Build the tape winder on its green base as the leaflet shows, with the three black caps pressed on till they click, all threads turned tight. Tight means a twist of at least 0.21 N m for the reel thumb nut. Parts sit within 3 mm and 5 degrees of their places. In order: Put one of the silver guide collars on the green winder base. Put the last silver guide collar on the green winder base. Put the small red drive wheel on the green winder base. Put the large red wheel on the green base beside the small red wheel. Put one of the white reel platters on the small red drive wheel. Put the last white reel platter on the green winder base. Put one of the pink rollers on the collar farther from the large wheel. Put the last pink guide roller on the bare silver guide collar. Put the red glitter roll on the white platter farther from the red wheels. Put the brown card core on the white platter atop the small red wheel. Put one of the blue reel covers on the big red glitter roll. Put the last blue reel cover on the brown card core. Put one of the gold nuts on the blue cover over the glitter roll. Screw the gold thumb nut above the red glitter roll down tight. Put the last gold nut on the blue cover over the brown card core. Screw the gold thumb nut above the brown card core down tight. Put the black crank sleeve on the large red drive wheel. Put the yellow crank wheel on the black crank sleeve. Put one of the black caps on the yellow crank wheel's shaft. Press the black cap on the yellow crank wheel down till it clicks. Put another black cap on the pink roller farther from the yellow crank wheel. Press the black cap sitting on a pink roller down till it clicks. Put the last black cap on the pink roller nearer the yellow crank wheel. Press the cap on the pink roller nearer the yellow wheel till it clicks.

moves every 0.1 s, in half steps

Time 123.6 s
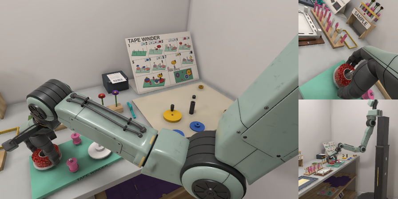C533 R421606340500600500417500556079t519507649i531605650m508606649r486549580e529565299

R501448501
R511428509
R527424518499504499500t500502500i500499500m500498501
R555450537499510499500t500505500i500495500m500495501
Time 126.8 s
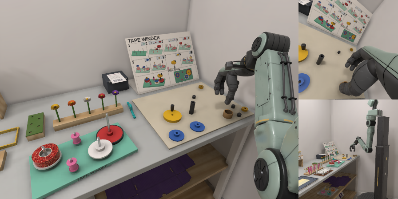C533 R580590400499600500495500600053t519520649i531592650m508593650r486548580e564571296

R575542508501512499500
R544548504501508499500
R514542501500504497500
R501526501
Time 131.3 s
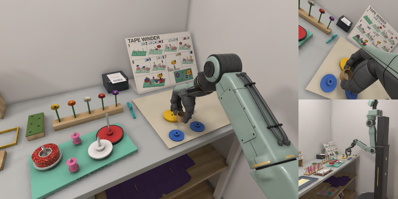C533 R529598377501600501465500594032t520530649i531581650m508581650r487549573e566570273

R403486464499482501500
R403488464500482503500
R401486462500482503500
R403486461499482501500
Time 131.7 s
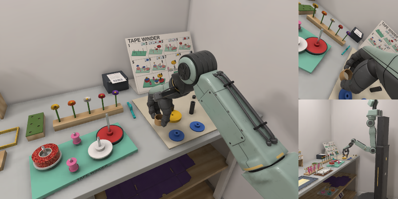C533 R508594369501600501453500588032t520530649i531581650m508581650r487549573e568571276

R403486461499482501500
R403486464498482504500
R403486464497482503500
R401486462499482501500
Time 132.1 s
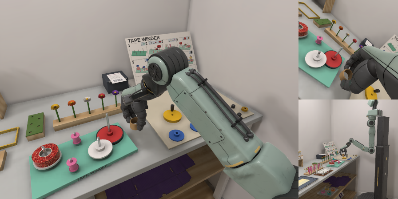C533 R487591360501600500442500581032t520530649i531581650m508581650r487549573e565571284

R401486462499482501500
R404486462499482501500
R410486465500484503500
R418490469500486503500
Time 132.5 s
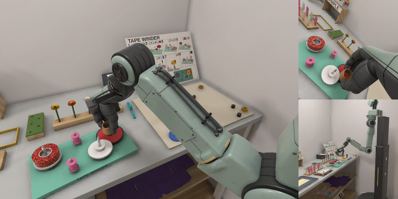C533 R467589352501600501432500573032t520530649i531581650m508581650r487549573e556571291

R443504479499490501500
R468516488499494501500
R488512495
R499504499
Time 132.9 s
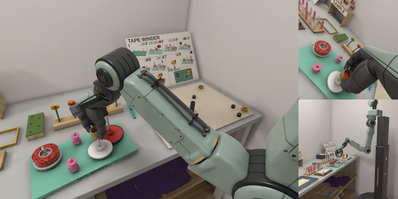C533 R460591350500600500429500571032t520530649i531581650m508581650r487549573e552571293

hold
hold
R499524501
R499548501
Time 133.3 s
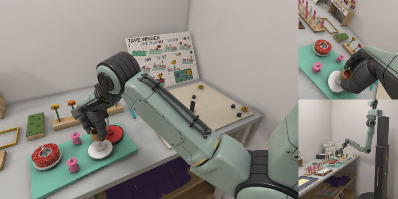C533 R460594350500600500429500571032t520530649i531581650m508581650r487549573e553571292

R501554501
R501546501
R500526500
R500508500
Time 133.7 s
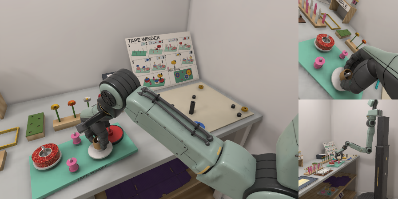C533 R460602350500600500429500571032t520530649i531581650m508581650r487549573e556571291

hold
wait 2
R500500500
R500502500
R500506500
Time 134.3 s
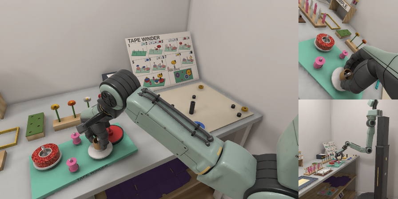C533 R460603350500600500429500571032t520530649i531581650m508581650r487549573e556571291

R500508500
R500510500
R500508500
R500506500
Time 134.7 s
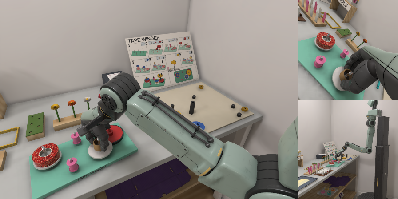C533 R460604350500600500429500571032t520530649i531581650m508581650r487549573e556571290

hold
hold
hold
R500504500
R500508500t501503499m500498499
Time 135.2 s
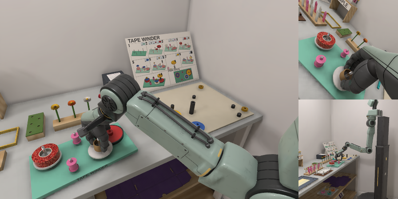C533 R460605350500600500429500571032t520530649i531581650m508581650r487549573e556571290

R500508500t500501500i500499500m500499500
Rt499500500i500501500m500501500
Rt500499500
Ri500501500m500502500
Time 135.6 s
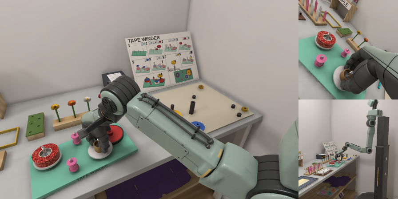C533 R460606350500600500429500571035t520528649i531582650m508582650r487549573e557571290

Rt500499500i500501500
Rt500497500i500503500m500503500
Rt500496500i500505500m500505500r500500502
Rt500497500i500505500r500499504
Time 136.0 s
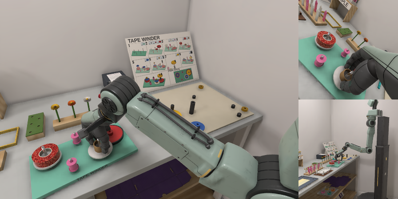C533 R460606350500600500429500571042t520525649i531586650m508587650r487549574e557571290

Rr500499505
hold
Rr500500502
Rr500500502
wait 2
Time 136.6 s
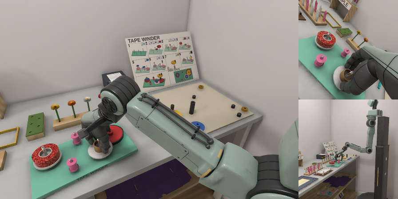C533 R460606350500600500429500571045t520524649i531588650m508588650r487548580e557571290

R500484500
R500468500
R500456500
R500450500
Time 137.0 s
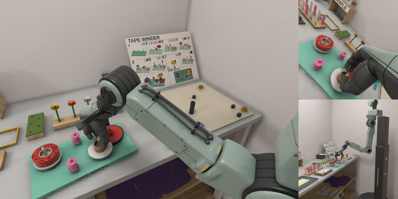C533 R460599350500600500429500571045t520524649i531588650m508588650r487548580e555571291

R500458500
R500470500
R500484500
hold
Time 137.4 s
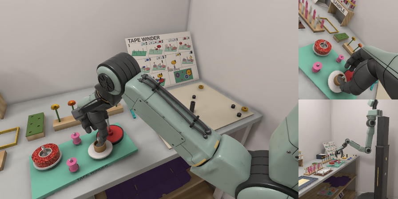C533 R460593350500600500429500571045t520524649i531588650m508588650r487548580e553571292

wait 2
Rt500496501i499505502m499495497
Rt500485502i496518502m498479484
Rt500473501i495528501m499468464
Rt500471498i491528497m500472454
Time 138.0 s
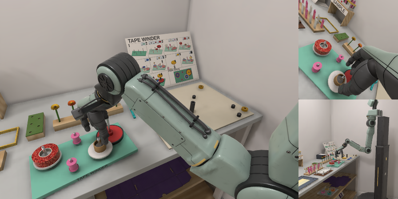C533 R460593350500600500429500571059t520508651i528607653m506565631r487548580e553571292

Rt500479497i493518496m502487463
Rt500489497i495508497
Rm501499493
Rm500501494
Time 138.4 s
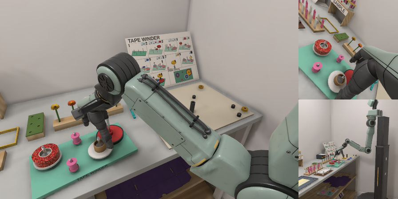C533 R460593350500600500429500571081t520487648i520624649m508552594r487548580e553571292

R500498500t500503501i499498501m500501496
R508480503t500506501i499494501
R524464508t500510501i500491501
R554470521500502500500t500511500i500490500
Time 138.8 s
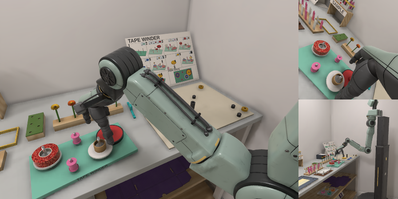C533 R462589351500600500429500571072t520494649i519617650m508553590r487548580e553571293

R582488531500504500500t500510500i500490500
R596496535500504500500t500510500i500491500
R599498535500504500500t500510500i500490499
R597500536500504497500t500510496i500490493
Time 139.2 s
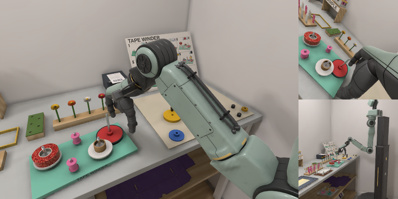C533 R482587358499600500431499573052t520507649i520604650m508553590r487548580e561571288

R596502538500506497500t501510488i501490487
R596502538t502510484i502491484
R597500536500504500500t502508485i502491488
R597500536501506499500t501508491i501496494
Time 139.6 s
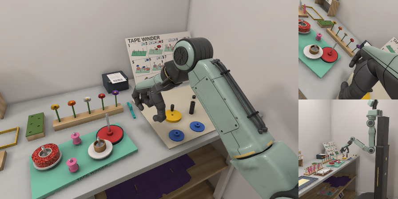C533 R503587366499600500434500575031t522521633i522590632m508553590r487548580e565571282

R597500536500506497500t500507496i500497498
R597502536500506497500t500503499i501497500
R596500538
R596502538500504497500i500498500
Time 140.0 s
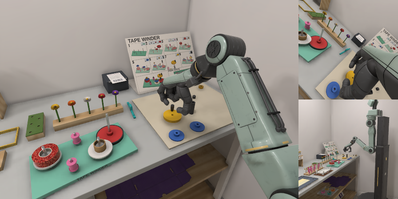C533 R525587374499600500436499577023t522527629i523585631m508553590r487548580e563571280

R596504538500506497500
R593518535500506497500t500502499i500498499m500500497r500500498
R586536533499504499500t500500499i500499500m500500499r500500499
R564558526499504499500t500501500r500500501
